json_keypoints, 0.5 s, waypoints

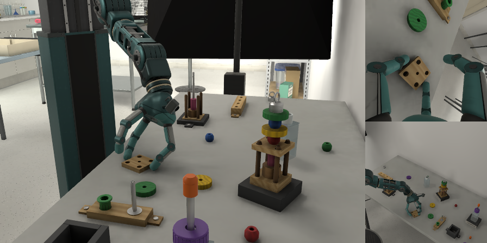R 546 -185 31, 11 -64 -76, -79 -52 32, 82, tips 0 -49 152, 43 25 152, -43 25 152. Base. Camera 1193 -589 372, -72 61 -33, 65 76 -1
{"arm": {"points": [532.6, -108.6, 122.1, 586.2, -158.7, 14.3, 505.4, -211.9, 47.3], "thumb": [0.0, -49.0, 152.2], "index": [43.0, 24.9, 152.1], "middle": [-42.9, 24.8, 152.3]}, "base": [0.0, 0.0, 0.000]}

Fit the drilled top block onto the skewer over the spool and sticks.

{"arm": {"points": [531.3, -107.6, 118.6, 579.8, -160.6, 12.5, 508.9, -207.5, 41.5], "thumb": [0.0, -43.6, 152.2], "index": [38.6, 22.4, 152.1], "middle": [-38.2, 22.2, 152.2]}, "base": [-0.1, 0.0, 0.000]}
